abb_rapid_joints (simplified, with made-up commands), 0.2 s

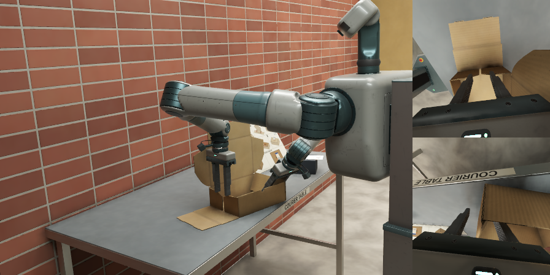R joints 76 33 -112 126 23 -86 109, 575 -137 36, 64 -4 -77, 5 100 0, 69. L joints 100 26 -120 100 94 -63 -20, 602 121 90, 2 -1 -100, 100 -3 2, 51. Torso joints 730. Base. Camera -583 1151 624, 76 -62 -20, -64 -77 -6
T_ROB_R: MoveAbsJ [75.6,33.1,-112.0,126.0,22.7,-85.8,109.3], v10, fine, tool0;
T_ROB_R: g_MoveTo 68.6;
T_ROB_L: MoveAbsJ [99.6,25.5,-119.7,99.9,93.9,-62.8,-20.4], v10, fine, tool0;
T_ROB_L: g_MoveTo 50.8;
Set_torso [730.0];
Set_base [0.0,0.0,0.0];

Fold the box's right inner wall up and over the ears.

T_ROB_R: MoveAbsJ [75.5,33.1,-112.0,125.9,22.6,-85.8,109.3], v10, fine, tool0;
T_ROB_R: g_MoveTo 68.4;
T_ROB_L: MoveAbsJ [99.6,25.5,-119.7,99.8,94.1,-62.9,-20.5], v10, fine, tool0;
Set_base [-0.1,0.0,0.0];
